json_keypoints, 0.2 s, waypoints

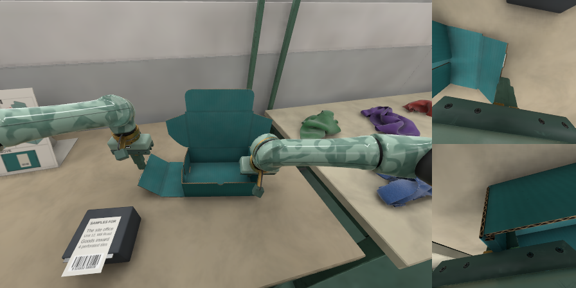R 558 -130 822, 41 1 -91, -1 100 0, 9. L 555 256 872, 1 0 -100, -1 100 0, 0. Base. Head 0 41. Camera 193 0 1282, 76 0 -65, 0 -100 0
{"right": {"points": [509.1, -130.6, 931.9, 558.6, -144.5, 822.5, 558.3, -115.4, 822.5]}, "left": {"points": [554.2, 255.9, 991.9, 554.8, 266.2, 871.9, 555.0, 246.2, 871.8]}, "base": [0.0, 0.0, 0.000], "head": [0.001, 0.714]}

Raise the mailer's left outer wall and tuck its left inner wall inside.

{"right": {"points": [508.6, -130.2, 925.5, 560.4, -139.8, 817.2, 560.3, -119.8, 817.2]}, "left": {"points": [554.9, 280.8, 966.3, 555.3, 290.3, 846.3, 555.4, 270.3, 846.3]}, "base": [0.0, 0.2, 0.000], "head": [-0.002, 0.715]}
